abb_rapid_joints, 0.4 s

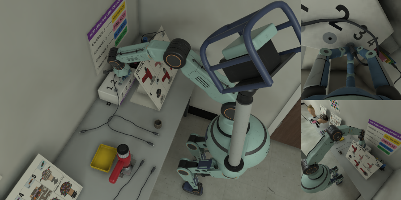R joints 0 40 70 -23 60 95, 596 -80 99, 3 -33 -94, 11 -94 33, 3, tips 0 -11 142, 7 8 147, -6 2 144. Torso joints 201. Base. Camera 53 814 1276, 23 -54 -81, -92 -39 0
MoveAbsJ [-0.3,39.7,70.3,-22.6,60.3,95.3], vmax, fine, tool0;
g_MoveTo 2.7;
Set_thumb [0.0,-11.5,142.2];
Set_index [6.8,7.7,147.1];
Set_middle [-5.9,2.4,144.4];
Set_torso [200.5];
Set_base [0.0,0.0,0.0];

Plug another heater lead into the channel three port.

MoveAbsJ [-0.2,40.8,69.2,-22.8,60.2,95.4], vmax, fine, tool0;
g_MoveTo 5.9;
Set_thumb [0.0,-19.9,146.9];
Set_index [1.0,0.7,146.8];
Set_middle [-9.0,4.8,146.3];
Set_base [-0.1,0.0,0.0];
